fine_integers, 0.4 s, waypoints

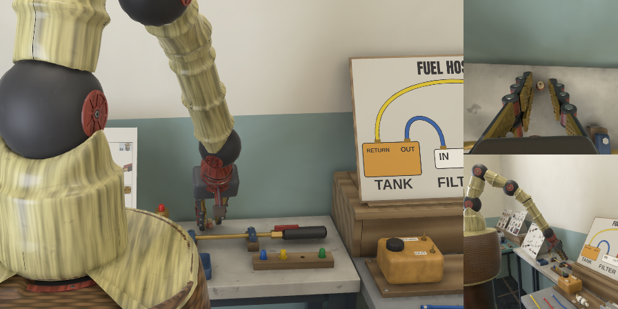R 684 -172 32, 56 9 -82, 15 -99 0, 25. Camera -774 -200 748, 93 -1 -36, -2 -100 -1
68356,-17159,3168,-29467,-2232,-9185,2506

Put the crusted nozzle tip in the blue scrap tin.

68334,-17114,3253,-29360,-2319,-9256,706
